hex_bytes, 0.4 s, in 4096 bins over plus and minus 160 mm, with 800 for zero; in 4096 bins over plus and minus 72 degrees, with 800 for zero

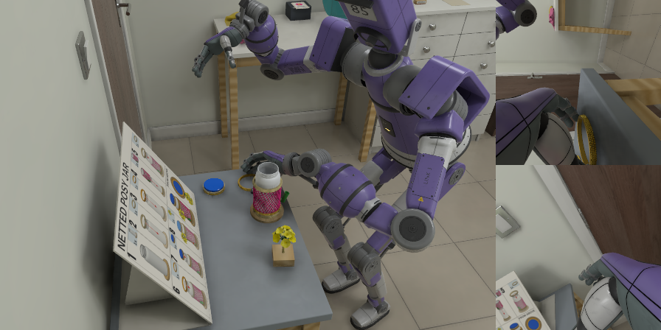R -101 526 1168, -8 51 -86, -95 23 22, 96, tips 15 -12 123, 21 106 124, 4 106 125, -13 107 122. L 8 794 973, -79 61 -11, 18 5 -98, 71, tips 15 -4 125, 21 -91 125, 4 -89 125, -13 -87 122. Camera 1588, 0 60 80, 100 0 0

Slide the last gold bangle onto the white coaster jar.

8008008008008008000008008008008008008008008008008008008007AF7FC7C28008008006FE80A7E67FE8018217FE80081080080381A800
